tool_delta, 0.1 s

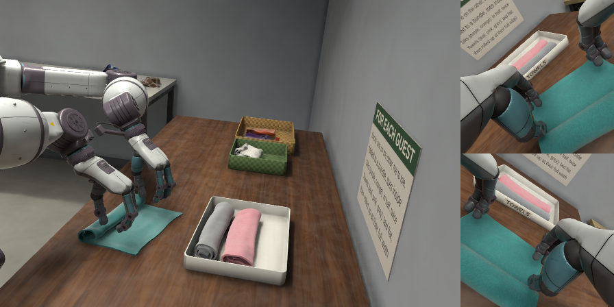R -243 540 960, 0 100 -1, 97 -1 -26, 32, tips 21 32 153, 30 84 154, 6 84 154. L -182 540 1132, 0 100 0, -92 0 40, 32, tips 21 -32 153, 30 -84 155, 6 -85 154. Base. Camera 1402, 3 33 94, 100 -9 0

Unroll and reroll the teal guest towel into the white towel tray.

R502485494488499500500t500500500m500500500 L501516495512499500499t500500500i500500500 B500500500
